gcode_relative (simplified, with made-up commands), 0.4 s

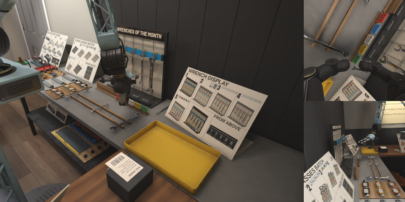R 484 -282 993, 47 16 -87, 78 37 50, 18, tips 0 -22 157, 30 125 157, 0 20 160, -30 125 157. Camera -171 -827 1437, 75 46 -48, 53 -84 3

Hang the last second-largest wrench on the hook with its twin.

G91 G1 X-32.8 Y-4.9 Z-25.4 A-6.5 B9.1 C22.9 S18.1
